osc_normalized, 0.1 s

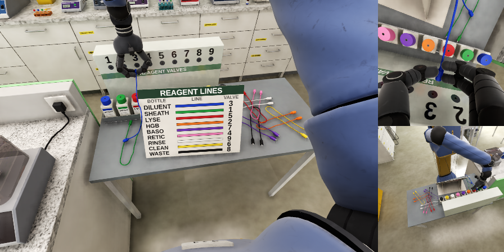R 873 35 1032, -2 0 -100, -9 100 0, 5, tips 0 -16 158, 15 10 160, -15 11 160. Base. Camera 133 -22 1508, 62 -16 -77, -25 -97 0

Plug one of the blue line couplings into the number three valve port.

[0.000, 0.000, 0.000, 0.000, 0.000, 0.000, 1.00, 0.000, 0.000, 0.000, 0.000, 0.000, 0.000, 0.000, 0.000, 0.000, 0.000, 0.000, 0.000]
